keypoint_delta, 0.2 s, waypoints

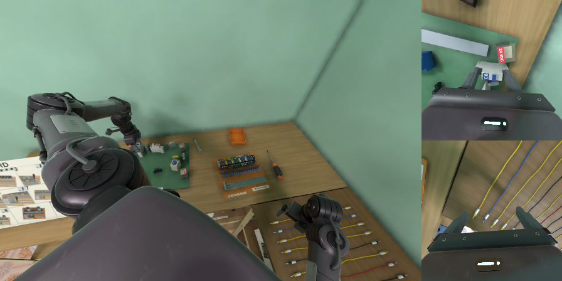R 335 654 125, 0 100 0, 73 0 -68, 110. L -432 644 530, 0 100 0, -24 0 97, 58. Base. Head 43 48. Camera 713, 0 75 67, 100 0 0

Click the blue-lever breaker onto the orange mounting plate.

R500500500500499500500500500 L500500500509500461490500539 B500500500
